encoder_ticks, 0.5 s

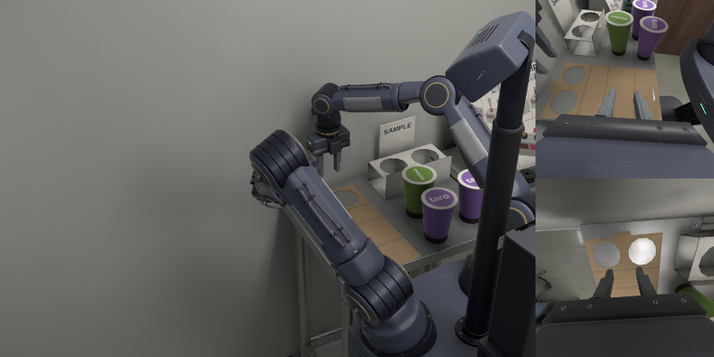R joints -14 60 14 55 -31 77 37, 604 -37 126, 0 0 -100, -10 -100 0, 40. L joints 5 32 3 107 37 55 57, 430 64 145, -8 -78 -62, -100 10 0, 32. Torso joints 488. Base. Camera -767 860 1283, 72 -37 -58, -50 -87 -6
1894,2726,2202,2671,1696,2919,2470,40,2109,2410,2085,3260,2473,2671,2698,32,488,0,0,2048

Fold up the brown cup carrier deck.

1894,2727,2198,2674,1698,2914,2469,40,2109,2413,2083,3261,2475,2668,2693,32,438,0,0,2048
